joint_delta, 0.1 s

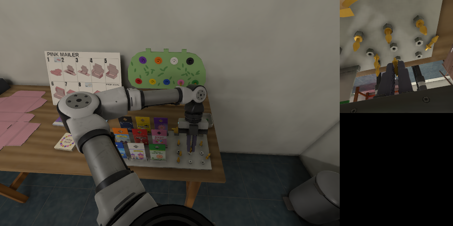R joints -46 100 98 112 59 93 118, 588 -74 822, -47 2 -88, -3 -100 0, 8. Torso joints 547. Base. Camera 252 2 1342, 72 2 -69, 3 -100 0

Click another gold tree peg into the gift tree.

R473543459507525486514492
